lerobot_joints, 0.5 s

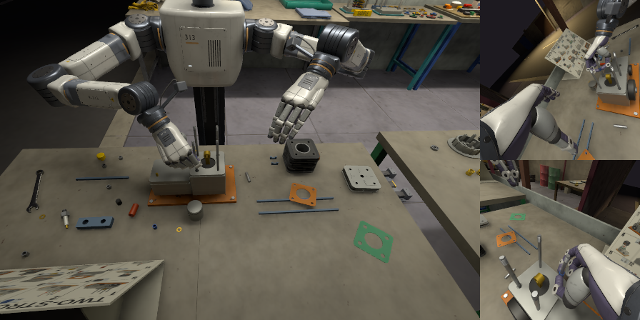R joints 75 40 -74 109 68 -56 58, 542 -18 149, -15 42 -89, 94 35 0, 0, tips 18 35 106, 20 54 107, 7 45 63, -10 43 56, -22 42 51. L joints 80 62 -57 109 92 -67 2, 544 214 272, 12 -12 -99, -70 69 -17, 96, tips 15 12 123, 21 -106 124, 4 -106 125, -13 -107 122, -28 -104 102. Torso joints 594. Base. Camera 992 46 626, -69 9 -72, 8 100 5
{"right_j1.pos": 75.1, "right_j2.pos": 40.4, "right_j3.pos": -74.4, "right_j4.pos": 108.9, "right_j5.pos": 68.2, "right_j6.pos": -56.3, "right_j7.pos": 58.0, "right_grip.pos": 0, "right_thumb_x.pos": 17.7, "right_thumb_y.pos": 34.6, "right_thumb_z.pos": 105.7, "right_index_x.pos": 20.3, "right_index_y.pos": 53.9, "right_index_z.pos": 107.4, "right_middle_x.pos": 6.7, "right_middle_y.pos": 44.7, "right_middle_z.pos": 62.8, "right_ring_x.pos": -10.0, "right_ring_y.pos": 42.9, "right_ring_z.pos": 55.9, "right_little_x.pos": -22.0, "right_little_y.pos": 42.2, "right_little_z.pos": 50.9, "left_j1.pos": 79.9, "left_j2.pos": 62.2, "left_j3.pos": -57.1, "left_j4.pos": 109.1, "left_j5.pos": 92.3, "left_j6.pos": -67.3, "left_j7.pos": 1.6, "left_grip.pos": 100, "left_thumb_x.pos": 15.1, "left_thumb_y.pos": 12.0, "left_thumb_z.pos": 123.1, "left_index_x.pos": 21.1, "left_index_y.pos": -105.7, "left_index_z.pos": 124.2, "left_middle_x.pos": 4.0, "left_middle_y.pos": -106.2, "left_middle_z.pos": 125.3, "left_ring_x.pos": -12.5, "left_ring_y.pos": -106.9, "left_ring_z.pos": 121.5, "left_little_x.pos": -28.1, "left_little_y.pos": -104.4, "left_little_z.pos": 102.2, "t1.pos": 593.8, "forward.pos": 0.0, "left.pos": 0.0, "turn_left.pos": 0.0}

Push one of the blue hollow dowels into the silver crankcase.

{"right_j1.pos": 71.6, "right_j2.pos": 40.4, "right_j3.pos": -75.7, "right_j4.pos": 108.3, "right_j5.pos": 64.9, "right_j6.pos": -53.6, "right_j7.pos": 57.8, "right_grip.pos": 0, "right_thumb_x.pos": 18.0, "right_thumb_y.pos": 39.9, "right_thumb_z.pos": 103.2, "right_index_x.pos": 20.7, "right_index_y.pos": 46.5, "right_index_z.pos": 103.2, "right_middle_x.pos": 6.8, "right_middle_y.pos": 44.7, "right_middle_z.pos": 62.7, "right_ring_x.pos": -10.1, "right_ring_y.pos": 43.2, "right_ring_z.pos": 55.7, "right_little_x.pos": -21.6, "right_little_y.pos": 42.2, "right_little_z.pos": 51.0, "left_j1.pos": 79.9, "left_j2.pos": 62.1, "left_j3.pos": -57.1, "left_j4.pos": 109.1, "left_j5.pos": 92.3, "left_j6.pos": -67.3, "left_j7.pos": 1.6, "left_grip.pos": 100, "left_thumb_x.pos": 15.1, "left_thumb_y.pos": 12.0, "left_thumb_z.pos": 123.1, "left_index_x.pos": 21.1, "left_index_y.pos": -105.6, "left_index_z.pos": 124.2, "left_middle_x.pos": 4.0, "left_middle_y.pos": -106.2, "left_middle_z.pos": 125.3, "left_ring_x.pos": -12.5, "left_ring_y.pos": -106.9, "left_ring_z.pos": 121.5, "left_little_x.pos": -28.1, "left_little_y.pos": -104.4, "left_little_z.pos": 102.2, "t1.pos": 593.7, "forward.pos": 0.0, "left.pos": 0.0, "turn_left.pos": 0.0}
